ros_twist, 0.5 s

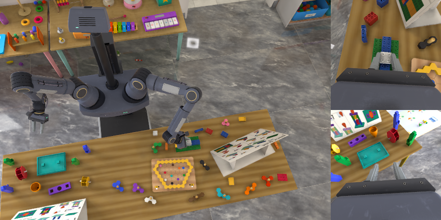R 215 -505 945, 66 -30 -68, -42 -91 0, 42. L 418 458 810, 2 65 -76, 100 -3 0, 30. Base. Camera 921 157 2579, -40 10 -91, 18 98 2

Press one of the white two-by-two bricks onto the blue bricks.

right_twist: {linear: {x: 0.000, y: 0.000, z: 0.000}, angular: {x: 0.00, y: 0.00, z: 0.00}}
right_gripper: {position: 0.042}
left_twist: {linear: {x: 0.000, y: -0.001, z: -0.009}, angular: {x: -0.01, y: 0.00, z: 0.00}}
left_gripper: {position: 0.000}
cmd_vel: {linear: {x: 0.000, y: 0.000}, angular: {z: 0.000}}
